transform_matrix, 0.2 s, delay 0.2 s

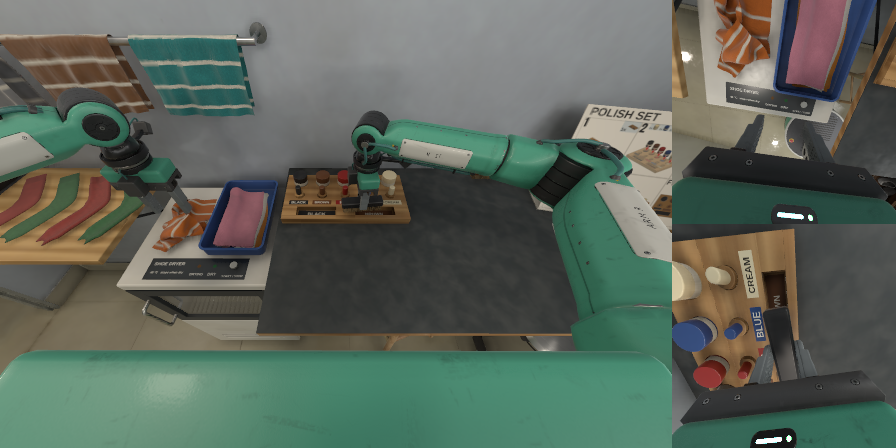R 581 -74 924, -1 0 -100, -100 -9 1, 31. L 477 382 1009, 0 0 -100, 0 -100 0, 58. Base. Head 0 52. Camera 130 2 1394, 61 0 -79, 0 -100 0
right matrix: 0.092 -0.996 -0.009 0.581 -0.996 -0.092 -0.004 -0.074 0.004 0.009 -1.000 0.924; gripper: 0.031
left matrix: 1.000 0.002 -0.001 0.477 0.002 -1.000 0.004 0.382 -0.001 -0.004 -1.000 1.009; gripper: 0.058
base: 0.000 0.000 0.000
head: 0.002 0.906

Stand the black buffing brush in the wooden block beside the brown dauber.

right matrix: 0.034 -0.999 -0.003 0.582 -0.999 -0.034 0.000 -0.015 0.000 0.003 -1.000 0.924; gripper: 0.023
left matrix: 1.000 0.002 -0.001 0.477 0.002 -1.000 0.003 0.382 -0.001 -0.003 -1.000 1.009
